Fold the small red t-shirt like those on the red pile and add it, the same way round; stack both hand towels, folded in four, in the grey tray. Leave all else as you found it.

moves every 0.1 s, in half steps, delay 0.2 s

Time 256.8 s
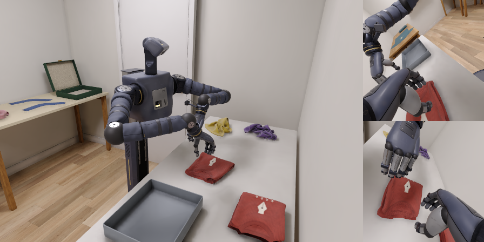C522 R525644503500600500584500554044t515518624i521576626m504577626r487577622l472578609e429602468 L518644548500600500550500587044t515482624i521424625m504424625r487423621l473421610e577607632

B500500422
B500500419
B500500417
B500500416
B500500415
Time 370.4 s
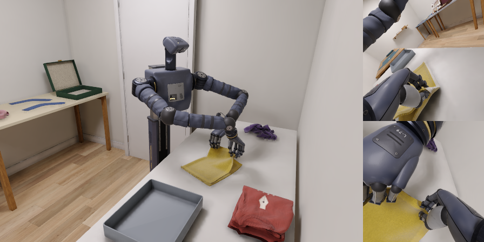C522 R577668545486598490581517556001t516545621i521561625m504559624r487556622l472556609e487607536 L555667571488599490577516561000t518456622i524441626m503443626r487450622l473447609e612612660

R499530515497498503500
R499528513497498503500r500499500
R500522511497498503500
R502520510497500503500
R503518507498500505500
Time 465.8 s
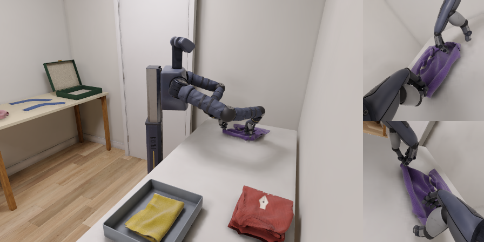C522 R624675631500600491492509599060t515510624i521584625m504584625r488585622l472587609e568613564 L584675658518598510413521454000t516450620i521444626m504448624r487451622l472449609e579611714

R517506483500504500500
R522506474500506500500
R524504473500506500500
R523504472500510500500
R522506474500516500500
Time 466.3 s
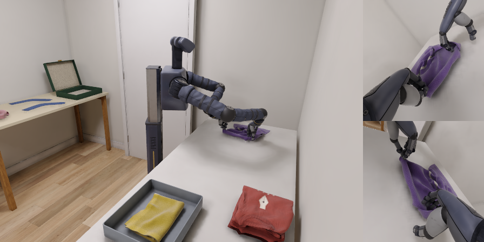C522 R629677626500599490495510599060t515510624i521584625m504584625r488585622l472587609e569613565 L584675658518598510413521454000t516450620i521444626m504448624r487451622l472449609e579611714

R520508475499518498500
R518508476499518498500
R519508478500518500500
R518508480502518499500
R515506483502520499500
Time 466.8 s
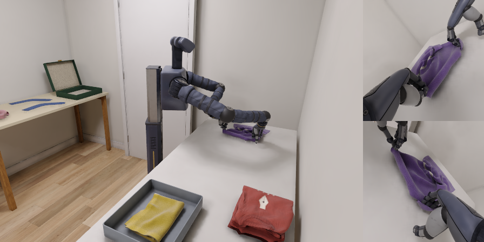C522 R634680619498599490511511599060t515510624i521584625m504584625r488585622l472587609e568614564 L584675658518598510413521454000t516450620i521444626m504448624r487451622l472449609e579611714

R511504485502518499500
R506502493502510499500
hold
hold
R500500500
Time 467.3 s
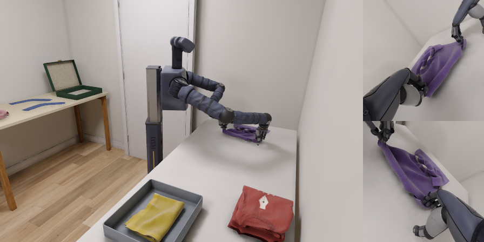C522 R637681616498600492523509597060t515510624i521584625m504584625r488585622l472587609e567615562 L584675658518598510413521454000t516450620i521444626m504448624r487451622l472449609e579611714

Re502492499
hold
hold
hold
R497500503502502499500t500505500i500496500m500496500r500496500l500494500
R494500507502504499500t500506500i500495500m500495500r500495500l500493500
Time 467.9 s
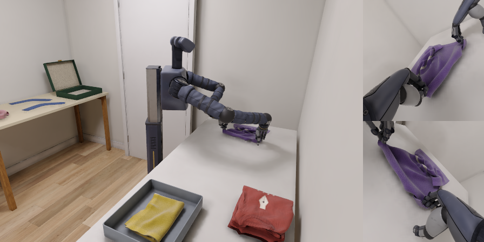C522 R637681616498600492523509597060t515510624i521584625m504584625r488585622l472587609e567614562 L584675658518598510413521454000t516450620i521444626m504448624r487451622l472449609e579611714

R492502507502506499500i500495500m500495500r500495500l500494500
R492502507502506499500t500504500i500495500m500495500r500495500l500496500
R494502507504504499500t500499500i500499500m500499500r500495500l500497500
R494500507504504499500t500506499i500496499m500498499r500494500l500496500
R494500507504504499500t500502500i500496500m500496500r500497500l500496500
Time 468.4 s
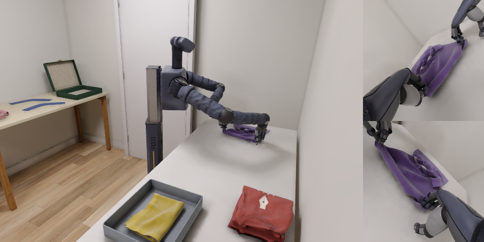C522 R635681618498600494527506596047t515516624i521578626m504578625r488577622l472578609e565615560 L584675658518598510413521454000t516450620i521444626m504448624r487451622l472449609e579611714

R496500506504504499500t500510500i500490500m500490500r500494500l500494500
R498502505504504500500t500509499i500495500m500497500r500497500l500497500
R498502505504502500500t499501500i500498500m500498500r500496500l501496500
R498502505506502498500t499500500i500499500m500499500r500495500l501496500
R498500505506504498500t500509498i500494499m500495499r500494500l500495500
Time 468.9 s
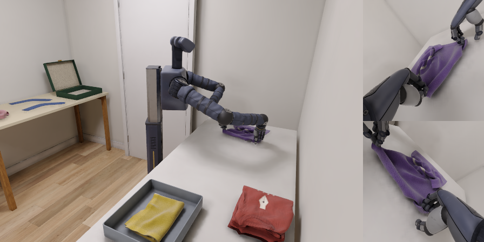C522 R634681620499600498530503595031t515525624i521570625m504572625r488571622l472572609e564616559 L584675658518598510413521454000t516450620i521444626m504448624r487451622l472449609e579611714

R498500505504504499500t500502500i500497500m500497500r500496500
R500500506504502499500t500508500i500496500m500496500r500494500l500495500
R500500506504502499500t500500501i500497500m500496500l500495500
R500500506504502499500t500502500i500496500m500495500r500494500l500495500
R501500504504502499500t500502500i500496500m500496500r500494499l500495500
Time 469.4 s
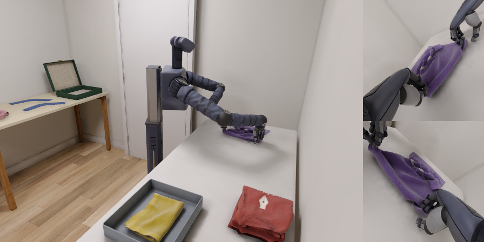C522 R634682622500600502533498595020t515530624i521564625m504566625r488562622l472564609e563617558 L584675658518598510413521454000t516450620i521444626m504448624r487451622l472449609e579611714

R501500504t500503500i500497500m500496500r500494499l500495500
R501500502502500499500i500496500m500496500r500494500l500495500
R500500504t500503500i500496500m500496500r500495500l500495500
R501500504502500499500t500503500i500496500m500496500r500495500l501495500
R501500504t500503500i500496500m500496500r500495500l501495500
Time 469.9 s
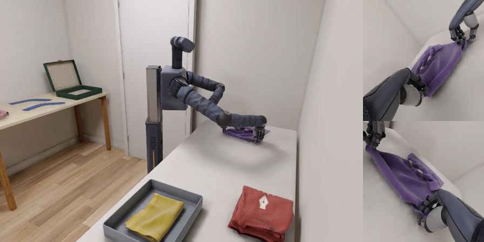C522 R635682622501600504533496594011t515533624i521559625m504560625r488553622l472557609e563618558 L584675658518598510413521454000t516450620i521444626m504448624r487451622l472449609e579611714

Rt500504500i500496500m500495500r500495500l500495500
Ri500496500m500495500l500495500
Rt500504500i500495500m500495500
Rt500505500i500495500m500495500
Rt500506500i500494499m500495500
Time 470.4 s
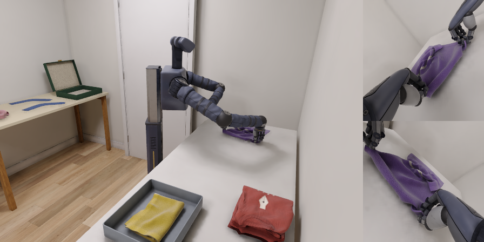C522 R635682623501600505533495594002t515536625i521554626m504553625r488547622l472549609e563618558 L584675658518598510413521454000t516450620i521444626m504448624r487451622l472449609e579611714

Rt500508499i500493498m500494499
Rt501515495i499490497m500495498
Rt502528489i498484494m501492496
R499494498502502499500t504537482i498480491m501489494 L500506500498500501500
R500488496504504499500i499480491 L501512502497498503500
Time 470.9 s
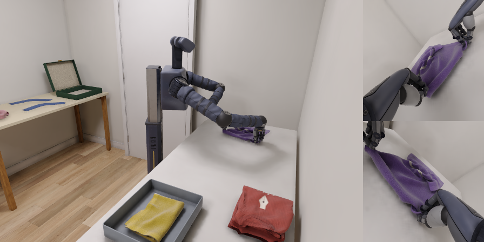C522 R635682623501600505533495594000t514536626i520551626m504550626r488547622l472549609e563618558 L584675658518598510413521454000t516450620i521444626m504448624r487451622l472449609e579611714

R502486493506504498500m501490494 L501516502497496503500
R502488493506504498500 L501514502497496503500
R502490493506504498500 L502514506498494505500
R502492495506506498500 L506514510497494508500
R503492497506506498500 L509516512495494508500
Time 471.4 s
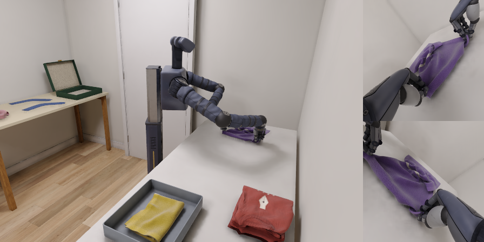C522 R635679621503600509537490593000t515537625i522551626m502549626r488547622l472549609e561618555 L584678659515599508414517451000t516450620i521444626m504448624r487451622l472449609e578613716

R503494497506504498500 L510514513495492508500
R501496497506504498500 L510512513495492508500
R501498497506504498500 L510510513494494507500
R502496499504504499500 L508510514494494507500
R502496499504504499500 L508510514497492508500t503482491
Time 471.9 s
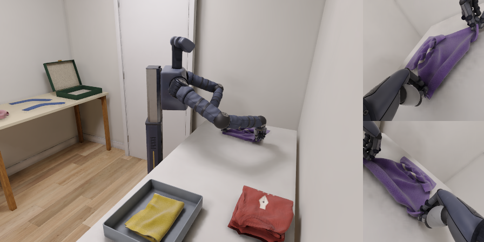C522 R636677621506599514540485590000t515538625i522551626m502549626r488547622l472549609e559619553 L586682662507600504417508445000t516450620i521444626m504448624r487451622l472449609e577614722

L504510509497494508500t502491495i499512495m501502498r500496500l500497500
L499508503497498508500t501507502i500501499m500492502r500490500l500492500
L496508500497498508500t501518504i500494500m500492501r500492499l500489500
R501502504 L496508500t500520505i500493500m500491502r500490500l500492500
L493506498498498505500t500520504i500492500m500492501l500494500
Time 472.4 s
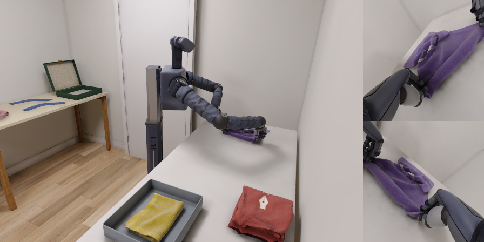C522 R636677621507599516542483589000t515538625i522551626m502550626r488547622l472549609e558619552 L587682663501600500419501441000t515454621i521444625m504445624r487444621l472442609e576615725

R500500500 L492504497496500506500t500512502i500491501m500494501r500495501l500496500
L494504496498500505500t500509500i500485501m500490501r500491500l500491500
L494504496499498503500t500504500i500485501
L494502496501496502500i500486501
L496500495t500501500i500488501m500497500r500497500l500497500e504496488
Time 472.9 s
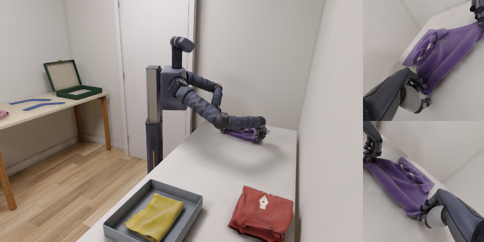C522 R636677621507599516542483589000t515538625i522551626m502549626r488547622l472549609e558619552 L585682662498600497420497440028t515476625i521433624m504432625r487432621l472430609e576615725

L500496494505498496500m500498500
L502490495507498491500i500494501
L502486493509498490500i500498501
L502486493509498490500i500501501m500501500
L500490496i500505501
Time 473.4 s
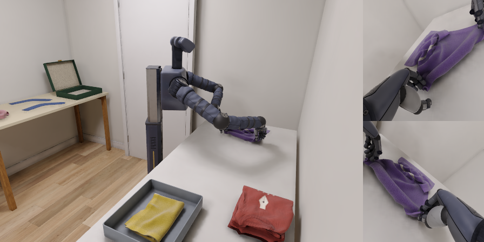C522 R636677621507599516542483589000t515538625i522551626m502549626r488547622l472549609e558619552 L585680661503600502421503439036t515477625i521422625m504429626r487429621l472427609e577615721

L499496498501500497500i500507500
R500500500
hold
hold
hold
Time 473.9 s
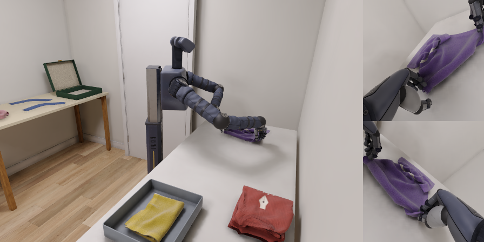C522 R636677621507599516542483589000t515538625i522551626m502549626r488547622l472549609e558619552 L586679660506600504422507438032t515477625i521429626m504430626r487429621l472427609e578614719

L511496502497496503500t500503500i500498500m500497500r500497500l500497500
L523490504496494506500
L528488506494494507500
L526490505494494507500
L516500502
L509510501498498501500
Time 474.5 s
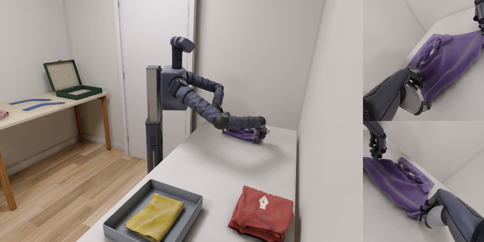C522 R636677621507599516542483589000t515538625i522551626m502549626r488547622l472549609e558619552 L590677661501600501424502435037t515479625i521427626m504427626r487426621l472425609e578613722

L504516499
L504518499
L504518499
L504516499
hold
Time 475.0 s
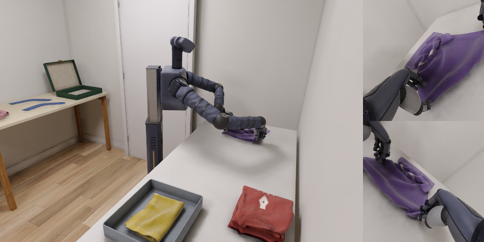C522 R636677621507599516542483589000t515538625i522551626m502549626r488547622l472549609e558619552 L592680661500600500425500434038t515480625i521427626m504427626r487426621l472424609e577615722

L500502500
Lt500494500i500506500m500505500r500504500l500504500
Lt500493500r500510500l500505500
L500500500i500507500m500506500r500505500l500505500
Lt500494500i500505500m500506500r500505500l500505500
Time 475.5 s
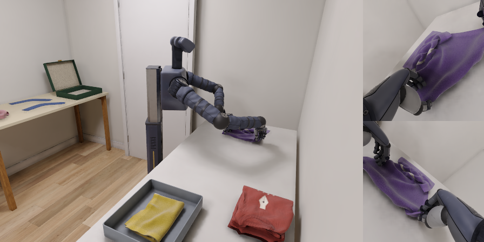C522 R636677621507599516542483589000t515538625i522551626m502549626r488547622l472549609e558619552 L592682661500600500425500434032t515477625i521430626m504429626r487428621l472427609e577615722

Lt500494498i500504499m500502499r500506500l500508500
Lt501481495i500510497m500505498r500507500l500508500
Lt502473490i500515495m500508497r500506500l500506500
Lt502479493i500511497m500507498
Lt501491497r500502500l500502500
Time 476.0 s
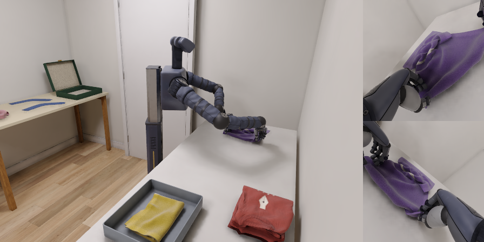C522 R636677621507599516542483589000t515538625i522551626m502549626r488547622l472549609e558619552 L593682661501600499425500434009t516462622i521441624m504436625r487439622l472437609e577615722

Lt500498499i499505499m500502500r500502500l500502500
Lt501496499i499506499m500503500r500503500l500503500
Lt502486494i499511496m500505499
Lt503481492i499514495m501507498r500502500l500502500
Lt503480491r500502500l500502500
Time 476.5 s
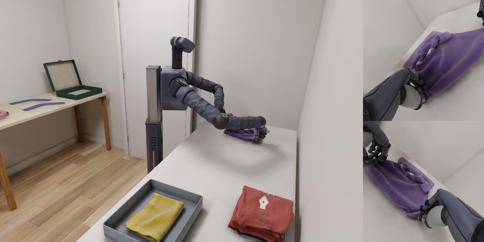C522 R636677621507599516542483589000t515538625i522551626m502549626r488547622l472549609e558619552 L593682661501600500425500434000t516457621i521443625m504440624r487444622l472441609e577615722

Li499515494m500507498r500502500l500502500
Lt503482491i499516493r500502500l500502500
Li499515494m500505498r500502500l500502500
Lr500502500l500502500
Lm501505498l500502500
Lr500501500
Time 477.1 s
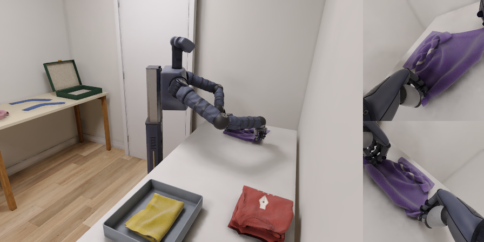C522 R636677621507599516542483589000t515538625i522551626m502549626r488547622l472549609e558619552 L593682661500600499425500434000t514449619i519444625m504445623r487447622l472445609e577615722

Lt504486493i501516493r500501500
hold
Lm500505498
hold
Ll500501500
Lt503486493r500501500
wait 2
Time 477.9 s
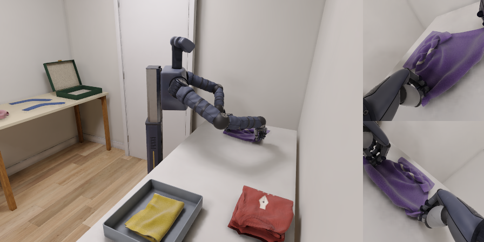C522 R636677621507599516542483589000t515538625i522551626m502549626r488547622l472549609e558619552 L593682661500600500425500434000t515448619i523446624m504446624r487449622l472447609e577615722

R501486504500502500500 L500480500502500499500i497515494e506486498
R504476505500504500500 L501462502m500506498e509474501
R504472505 L501458502501502497500t504486492
R502478506500504500500 L499466503503502497500t504485492r500501500l500501500
R501484504 L498476501t500508505i497503500m500503501r500504500l500504500
R503490501500502500500 L500484500502502499500t501510504i497500500m501499501r500499500l501500500
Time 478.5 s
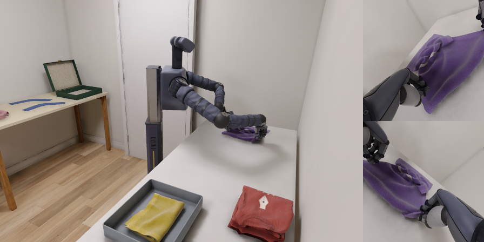C522 R637672622507599515544483588000t515538625i522551626m502550626r488547622l472549609e559617551 L593675661502600501424502435000t515448619i524447625m504447624r487449622l472447609e578611722

R503496501500502500500 Lt502497499i497508497m501502499l500499500
Lt504482491i498516493m501506496r500498500
R498500501 L500500500t503488496i499512496m500505498
Lt502499500i500507498m500502500
Lt501506502i500503499m500501500
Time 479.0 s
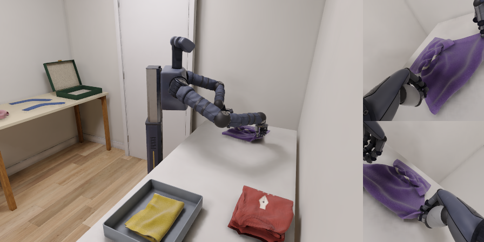C522 R637671622507599515545483587000t515538625i522551626m502550626r488547622l472549609e559616551 L593672661502600502424503436000t514450621i521446626m504447625r487449622l472448610e579610722

hold
L505508507499502503500e501492508
L513522516496502506500e502484521
L518530523492502507500e499486530
L518532525493504509500t500503500i500502500e496494534
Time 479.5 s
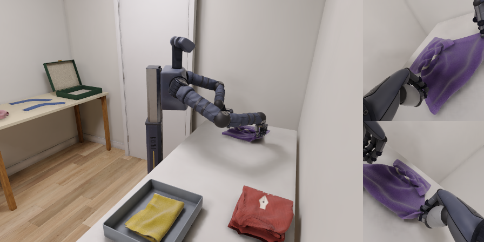C522 R637671622507599515545483587000t515538625i522551626m502550626r488547622l472549609e559616551 L593673662501600501423502436000t514454622i522446626m504448625r487449622l472448610e579608724

L514528520e495502526
L509522512499502503500e495506515
L504520505e496508506
L504518505e497508503
L506514510t501495499i499505498m500502499r500503500l500503500e497504510
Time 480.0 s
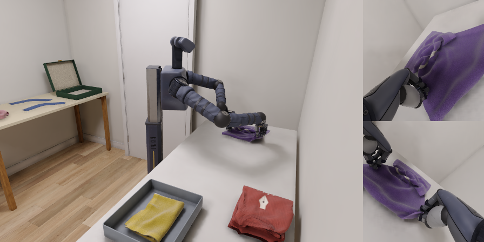C522 R637671622507599515545483587000t515538625i522551626m502550626r488547622l472549609e559616551 L597681666496600497422495438000t514456622i522447626m504448625r487449622l472448610e578608729

L508506516t503484494i498511495m500505498e497498514
L512500519t504475488i498515492m501507496r500503500
L512500519
L512500519i497514493
L512500519t504481490i495509495
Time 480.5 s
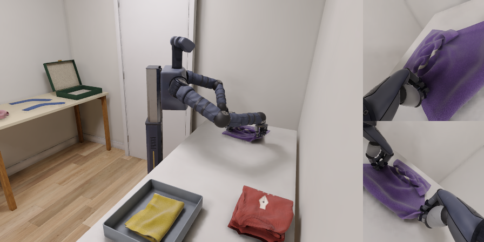C522 R637671622507599515545483587000t515538625i522551626m502550626r488547622l472549609e559616551 L599683670496600497422495438000t514450620i524451624m504448625r487452622l472450610e577608732

L512500519t503483491i495507497
L512500521i496508496
L512500521i497511495
L512500519
L510500513
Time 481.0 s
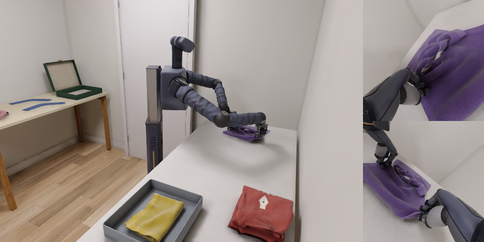C522 R637671622507599515545483587000t515538625i522551626m502550626r488547622l472549609e559616551 L602683675496600497422495438000t514447620i523453623m504447625r487453622l472450610e576607737

L505500507t506482490
Lt507482490
hold
hold
hold
hold
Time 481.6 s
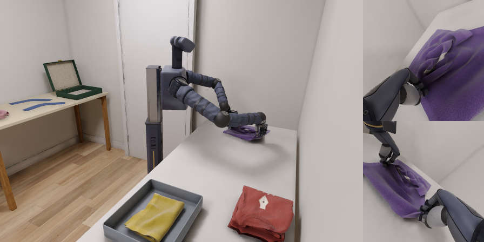C522 R637671622507599515545483587000t515538625i522551626m502550626r488547622l472549609e559616551 L604683678496600497422495438000t511448620i519453623m504446625r487453622l472450610e575607738

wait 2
L505502507
L510502515
L515500522
L515500522e498488516
L512502521
L512502519
L507500512
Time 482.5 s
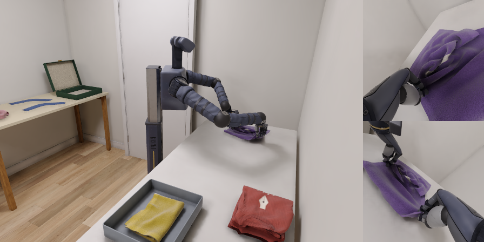C522 R637671622507599515545483587000t515538625i522551626m502550626r488547622l472549609e559616551 L607683682496600497422495438000t511448620i519453623m504446625r487453622l472450610e575605742

hold
hold
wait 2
R501500502 L501502502
R506500510500504500500 L505502509
R509500518500506500500 L510500515
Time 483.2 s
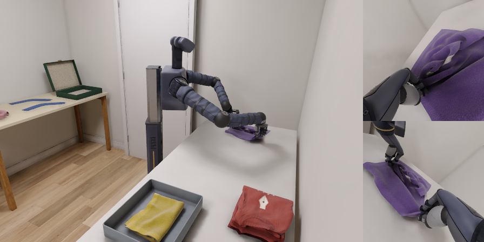C522 R637671622507599515545483587000t515538625i522551626m502550626r488547622l472549609e559616551 L608683684496600497422495438000t511448620i519453623m504446625r487453622l472450610e574605743

R511500524500506500500 L512500519
R511502524499506498500 L512502519
R511502524499508498500 L512502519
R511502522500508500500 L509500518
R511502524500508500500 L509500518
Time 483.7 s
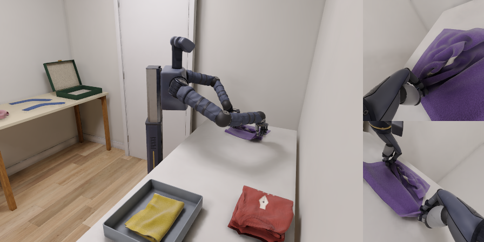C522 R640671627509599515550483585000t515538625i522551626m502550626r488547622l472549609e562616555 L611683688496600497422495438000t511448620i519453623m504446625r487453622l472450610e573604746

R511502522500506500500 L511502517
R508500514 L506502510
L501500504
hold
hold
